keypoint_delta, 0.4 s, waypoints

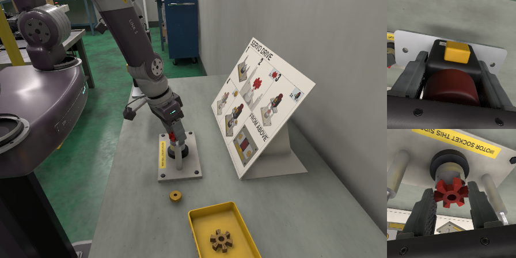R -65 406 593, 23 96 17, -58 0 81, 44. L -176 269 748, -1 100 0, -10 0 100, 62. Base. Camera 489, -2 55 83, 100 4 0

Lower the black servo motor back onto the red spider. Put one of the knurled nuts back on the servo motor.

R500516500494499507506499492 L500496500501500490499500510 B500500500
